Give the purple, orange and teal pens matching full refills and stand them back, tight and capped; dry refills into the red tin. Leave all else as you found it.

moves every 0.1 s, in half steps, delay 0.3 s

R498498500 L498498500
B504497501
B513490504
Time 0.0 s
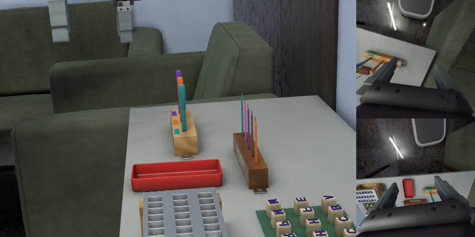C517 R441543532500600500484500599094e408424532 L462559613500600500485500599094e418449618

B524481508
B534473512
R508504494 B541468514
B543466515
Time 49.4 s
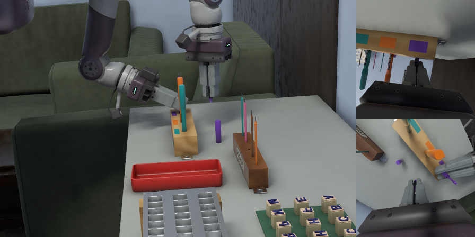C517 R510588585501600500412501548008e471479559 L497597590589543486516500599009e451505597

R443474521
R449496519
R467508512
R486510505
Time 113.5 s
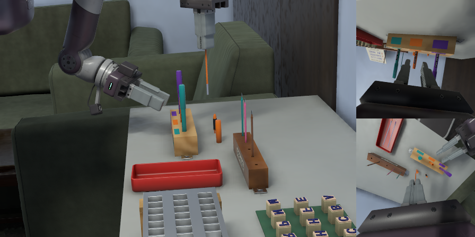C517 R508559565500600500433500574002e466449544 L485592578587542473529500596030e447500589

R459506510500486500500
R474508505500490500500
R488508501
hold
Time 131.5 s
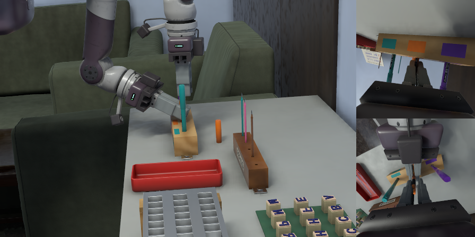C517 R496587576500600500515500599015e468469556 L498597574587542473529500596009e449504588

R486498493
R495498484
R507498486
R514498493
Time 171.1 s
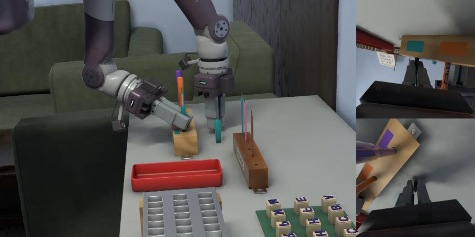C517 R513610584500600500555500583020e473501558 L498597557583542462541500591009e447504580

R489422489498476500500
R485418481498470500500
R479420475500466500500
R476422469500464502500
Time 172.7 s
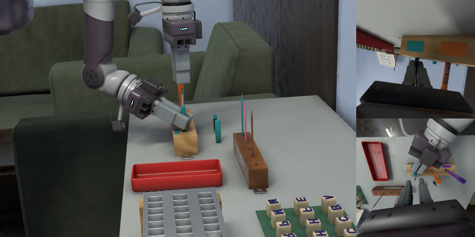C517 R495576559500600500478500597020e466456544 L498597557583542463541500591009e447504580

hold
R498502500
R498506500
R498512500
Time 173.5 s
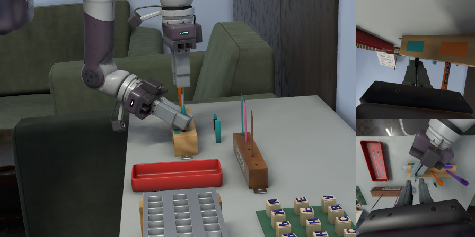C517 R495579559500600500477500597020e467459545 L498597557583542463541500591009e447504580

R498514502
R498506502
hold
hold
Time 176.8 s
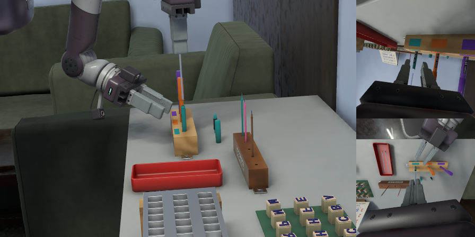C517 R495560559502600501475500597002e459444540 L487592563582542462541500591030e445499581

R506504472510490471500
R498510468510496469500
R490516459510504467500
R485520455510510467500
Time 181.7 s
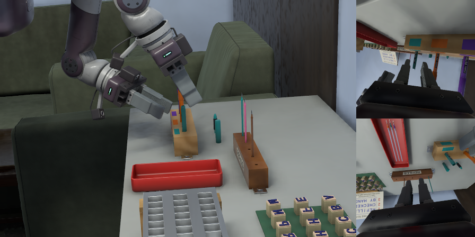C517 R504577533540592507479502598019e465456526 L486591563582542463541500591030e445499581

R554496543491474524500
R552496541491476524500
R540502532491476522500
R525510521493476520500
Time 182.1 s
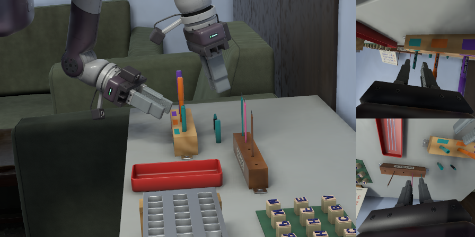C517 R517575543520598504461504592019e472460532 L487591563582542463541500591030e445499580

R509512511497482514500
R500508502498488508500
R498504500
hold
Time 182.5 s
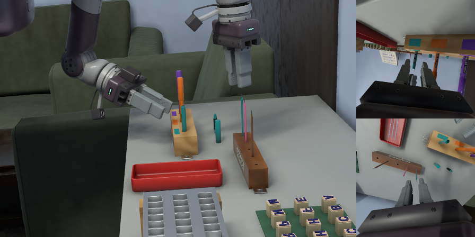C517 R526577549503600500444501583019e478469535 L487592563582542463541500591030e445499580

R498498502500500500500
hold
R498498500
hold
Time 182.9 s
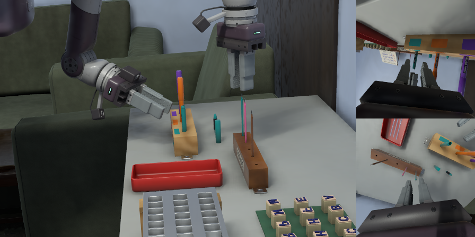C517 R526578549500600500441500581019e478471536 L486591563582542462541500591030e445499580

R496502500
R496506500
R498516500
R498524502
R496528502
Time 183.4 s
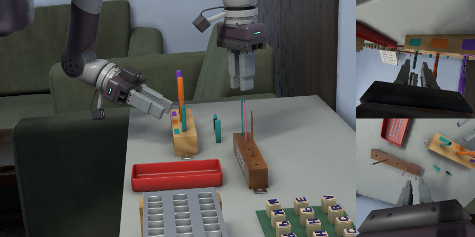C517 R525579549500600500441500581019e478471536 L486591563582542462541500591030e445499580

R498528500
R498520500
R498512500
hold
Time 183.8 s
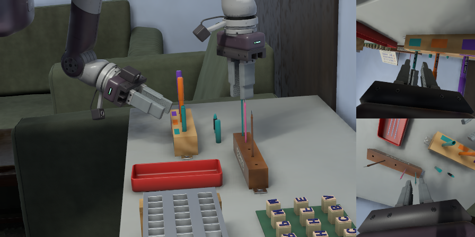C517 R525584549500600500441500581019e480477536 L487591563582542462541500591030e445499580

hold
R498498502500500500480
hold
hold
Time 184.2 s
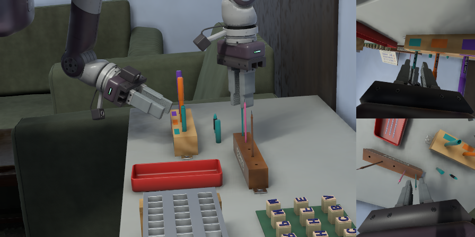C517 R525587549500600500441500581019e480478536 L487591563582542462541500591030e445499580

hold
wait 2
R498490500
R498482500
R498468500
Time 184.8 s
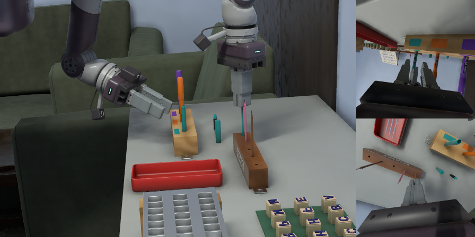C517 R525587549500600500441500581002e480478536 L486591563582542462541500591030e445499580

R496456500
R496442502
R496432502500498500500
R488428505500496500500
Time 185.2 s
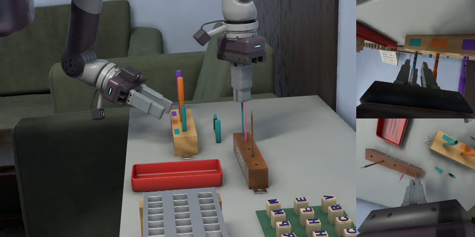C517 R525582549500600500441500581002e479473536 L487591563582542462541500591030e445499580

R477430513500494500500
R457442524500492502500
R438458533500492502500
R428470536500492502500
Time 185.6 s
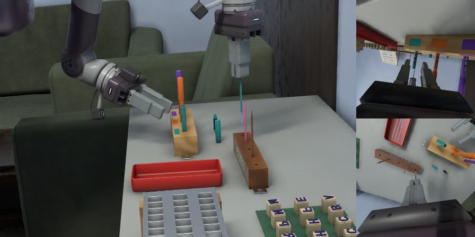C517 R524568550501600500440501580002e474460535 L487592563582542462541500591030e445499580

R424480534500490502500
R427490522500490502500
R431496512500492502500
R444504507500492500500
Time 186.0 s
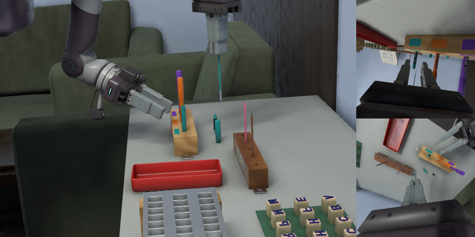C517 R511559556501600500435500576002e465450539 L486591563582542462541500591030e445499581

R458508504500492500500
R474508503
R488508501500498502500
hold
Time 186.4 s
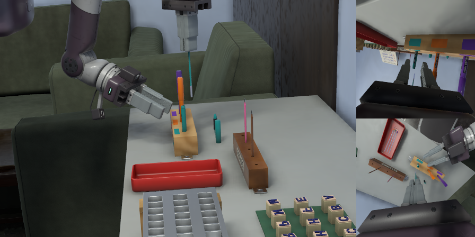C517 R497559559501600500430501571002e459446541 L486591563582542462541500591030e445499581

hold
hold
hold
R496500500
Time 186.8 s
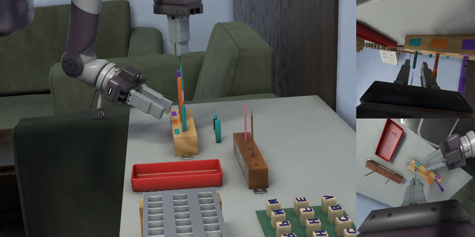C517 R495561559500600500428500570002e459446541 L487591563582542462541500591030e445499581

R498502500
R498506500
R498508500
R498508500
R496508500
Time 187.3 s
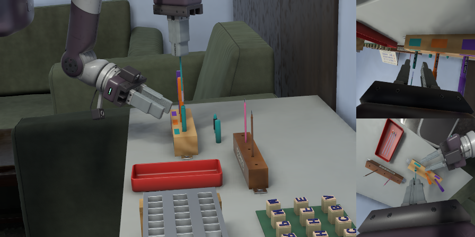C517 R495561559500600500428500570002e459446541 L486591563582542462541500591030e445499581

R496508500
R498504502
hold
hold
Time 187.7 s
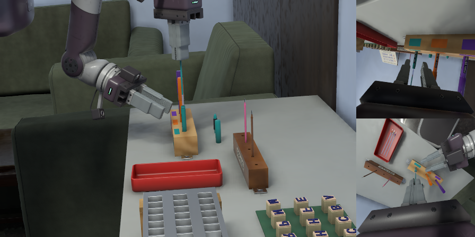C517 R495564559500600500428500570002e460448541 L486591563582542462541500591030e445499581

hold
R498510500
R498524500
R498542500
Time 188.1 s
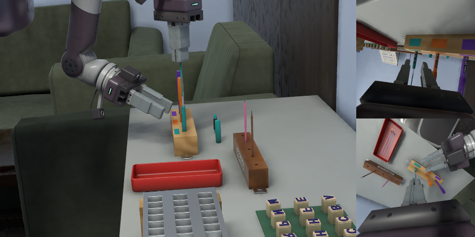C517 R495564559500600500428500570002e460448542 L486591563582542462541500591030e445499581

R500556500
R498562500
R498558500
R498544500
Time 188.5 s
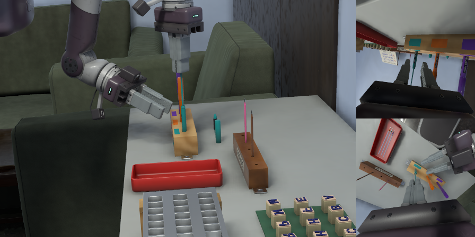C517 R495573559499600499429500570002e464455543 L486591563582542462541500591030e445499581

R498530500
R498516500
R498506500
hold
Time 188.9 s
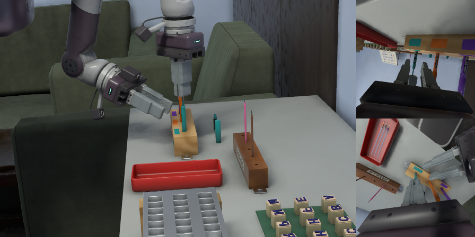C517 R495584559499600500429500570002e468464545 L487591563582542462541500591030e445499580

hold
R498498500
hold
hold
hold
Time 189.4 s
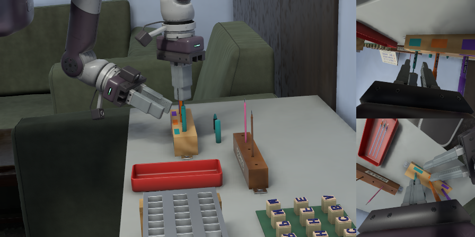C517 R495585559500600500429500570002e468464545 L486591563582542462541500591030e445499581

R498498500500500500525
hold
hold
hold
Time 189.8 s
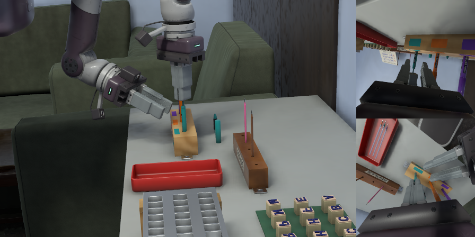C517 R495585559500600500429500570007e468464545 L486591563582542462541500591030e445499581

hold
R498490502
R498476502500498498500
R502460506500494498500 L500502498
R507448514500492500500 L504506496
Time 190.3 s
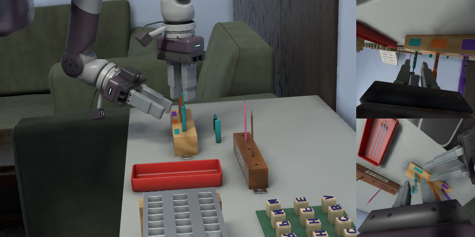C517 R495584559500600500429500570027e468464545 L487591563582542462541500591030e445499581

R522456535500490500500 L514514493
R537478556500488500500 L523520489
R546508567500486500500 L527520490
R546534565500486500500 L527516488
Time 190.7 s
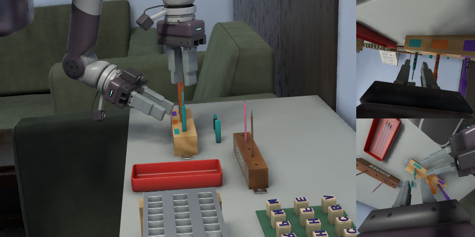C517 R498575563500600500425500566027e465458546 L488593562583542462541500591030e446501580

R541558558500484500500 L527510486
R533576548502484500500 L525500487
R526580538502486498500 L519498491
R520576531502486498500 L510498493
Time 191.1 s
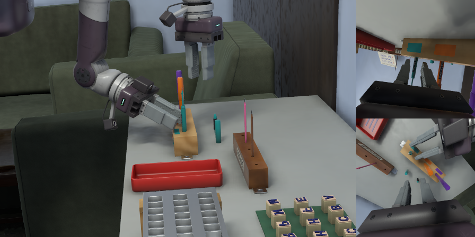C517 R508582577499600499418500557027e470471553 L495597559583542462541500591030e447504580

R511558521502490498500 L504498496
R506536508502494496500
R500516502500496498500
R498504502
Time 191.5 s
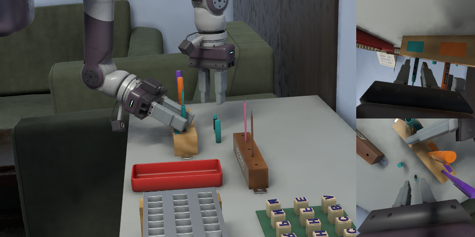C517 R512598584499600500412499548027e473489557 L498597557582542463541500591030e447504579

R498500500
L498498500500500500470
hold
hold
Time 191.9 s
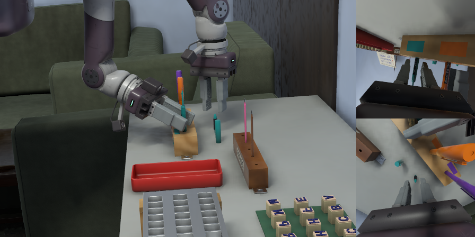C517 R513600584500600500412500547027e473492558 L498597557582542462541500591030e447504579

hold
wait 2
R498502500
R498508500
R500518500
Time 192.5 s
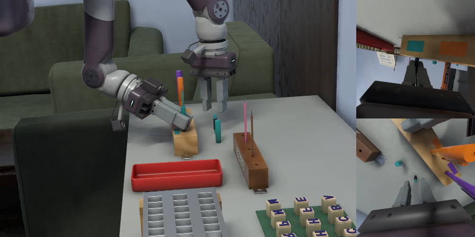C517 R513600584500600500412500547027e473492558 L498597557582542463541500591009e447504579

R500528500
R498532500
R498530502
R498524500
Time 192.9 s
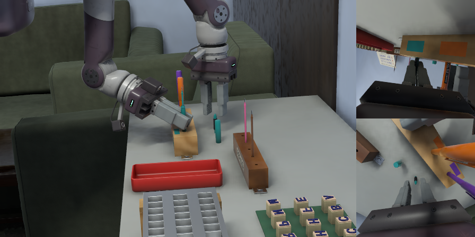C517 R513604584500600500412500547027e473496558 L498597557582542463541500591009e447504579

R498516500
hold
hold
R498498500500500498472
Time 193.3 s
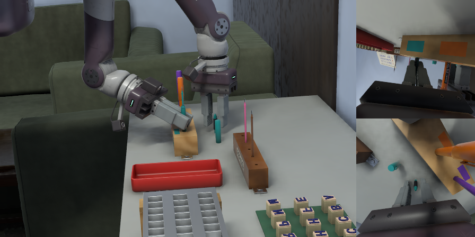C517 R513610584500600500412500547027e473502558 L498597557582542463541500591009e447504579

hold
hold
hold
hold
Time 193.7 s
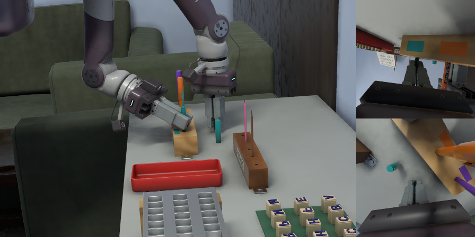C517 R513610584500600500412500547008e472502558 L498597557582542463541500591009e447504579

hold
R498486500
R498470498500502500500
R496448498500504502500
R494430496500506502500
R489418487500510500500
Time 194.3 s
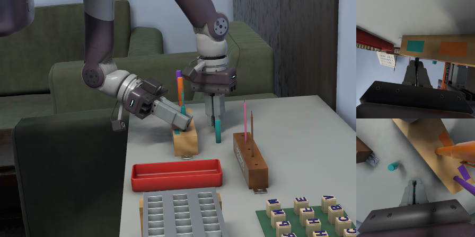C517 R513607584501600500412501547008e473499558 L498597557582542463541500591009e447504579

R481412479500512500500
R476410471500512502500
R472412464498514502500
R466418456498514502500
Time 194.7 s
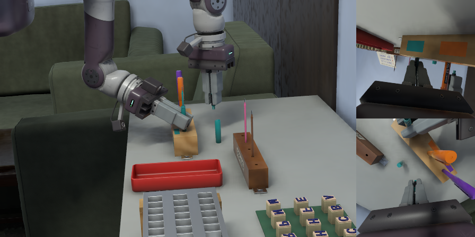C517 R511590582501600501415501553008e471480556 L498597557582542462541500591009e447504579

R463430450500514502500
R455454441500514502500
R452480435498514502500
R457498441498512502500
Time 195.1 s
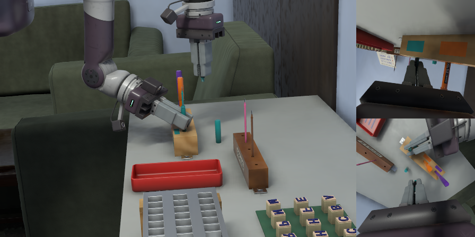C517 R505573573501600501421500562008e466461550 L498597557582542462541500591009e447504579

R466508456498510502500
R479510475500508502500
R493508490
R496504498
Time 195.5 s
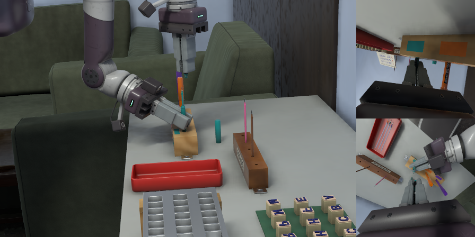C517 R496571560500600500427500568008e463454544 L498597557582542463541500591009e447504579

hold
hold
hold
hold
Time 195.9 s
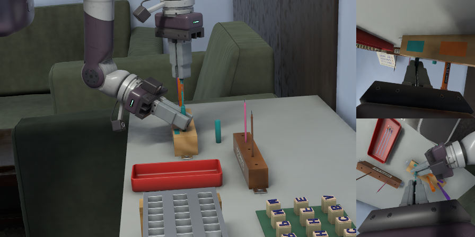C517 R495573559500600500428500570008e464455543 L498597557582543463541500591009e447504579

R498500500
R498502500
R498504500
R498508500
R498512500
R498516500
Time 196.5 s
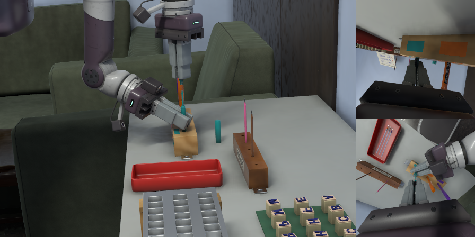C517 R495573559500600500428500570008e464455543 L498597557582543463541500591009e447504579

R498516500
R498510500
R498506500
hold
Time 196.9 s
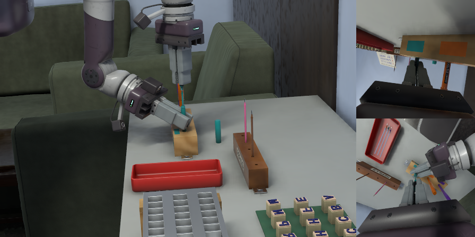C517 R495577559500600500428500570008e465458544 L498597557582543463541500591009e447504579

hold
hold
R498504500
R498512500
R498520500
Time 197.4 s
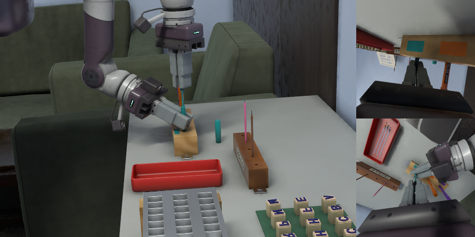C517 R495578559500600501428500570008e466459544 L498597557582542463541500591009e447504579

R498524500
R498522500
R498518500
R498510500
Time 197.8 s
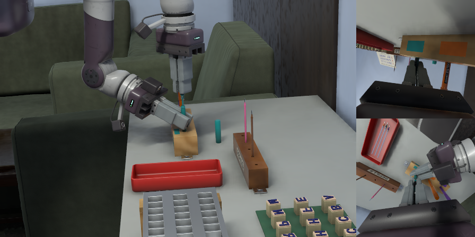C517 R495582559500600500428500570008e467462544 L498597557582543463541500591009e447504579

R498504500500500498510
R498502500500500498507
hold
R498500500
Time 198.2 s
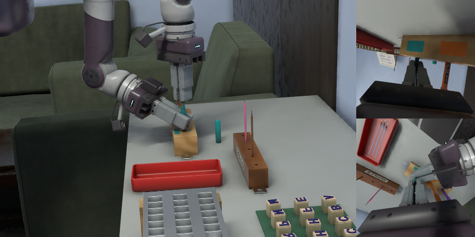C517 R495585559500600500428500570018e468465545 L498597557582543463541500591009e447504579

R496502500500502500485
R496502500500506500500
R498502500500516500500
R498502500500550500500
